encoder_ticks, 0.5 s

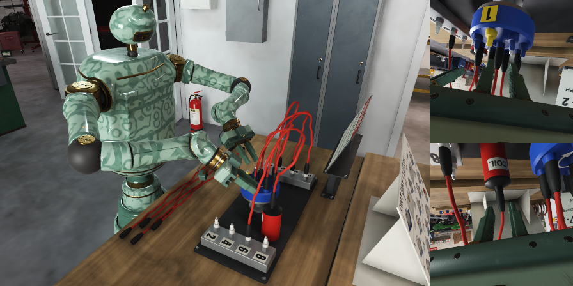R joints 87 44 -93 104 50 -56 75, 622 -147 186, 75 27 -61, -36 93 -3, 24. L joints 79 30 -88 113 46 -75 88, 546 13 176, 71 -36 -60, 46 89 2, 24. Torso joints 339. Base. Camera 897 -833 709, -45 77 -46, 87 50 -2
3040,2550,987,3236,2619,1415,2899,24,2942,2384,1050,3332,2571,1192,3049,24,339,0,0,2048

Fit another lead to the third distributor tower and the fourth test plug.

3180,2584,910,3363,2914,1252,2753,23,3065,2455,1013,3400,2873,1121,2854,23,339,0,0,2048
